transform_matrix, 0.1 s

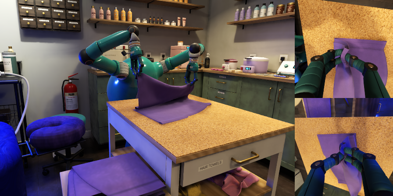R 447 -364 988, 28 -6 -96, -94 20 -28, 0, tips 0 -7 143, 12 7 145, -12 7 145. L 514 51 899, -8 2 -100, 97 -21 -8, 2, tips 0 9 144, 12 -10 145, -12 -9 145. Base. Camera 1267 -1100 1102, -70 68 -22, 70 72 1
right matrix: -0.210 -0.938 0.277 0.447 -0.978 0.202 -0.057 -0.364 -0.002 -0.282 -0.959 0.988; gripper: 0.000; thumb: 0.000 -0.007 0.143; index: 0.012 0.007 0.145; middle: -0.012 0.007 0.145
left matrix: 0.211 0.974 -0.080 0.514 0.977 -0.210 0.019 0.051 0.002 -0.083 -0.997 0.899; gripper: 0.002; thumb: 0.000 0.009 0.144; index: 0.012 -0.010 0.145; middle: -0.012 -0.009 0.145
base: 0.000 0.000 0.000

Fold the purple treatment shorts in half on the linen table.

right matrix: -0.210 -0.953 0.217 0.467 -0.978 0.205 -0.043 -0.370 -0.004 -0.221 -0.975 0.970; thumb: 0.000 0.010 0.134; index: 0.012 -0.006 0.139; middle: -0.012 -0.006 0.139
left matrix: 0.211 0.972 -0.107 0.527 0.977 -0.210 0.024 0.048 0.001 -0.110 -0.994 0.891; gripper: 0.000; thumb: 0.000 -0.010 0.134; index: 0.012 0.004 0.139; middle: -0.012 0.006 0.138
